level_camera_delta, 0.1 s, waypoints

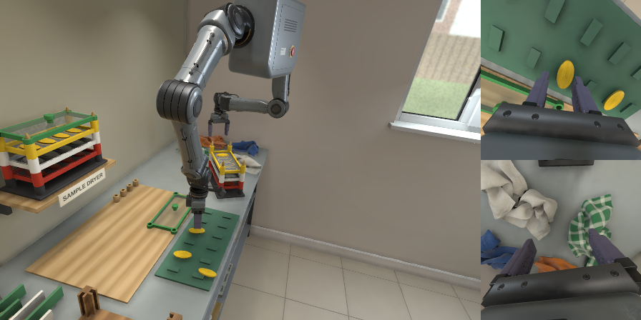R -72 564 1534, 0 100 0, -90 0 -45, 94. L -94 690 863, 0 100 0, 10 0 -99, 42. Base. Camera 1546, 5 43 90, 99 -11 0

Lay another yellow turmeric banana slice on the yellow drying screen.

R500499500 L501507492500499500500 B500500500
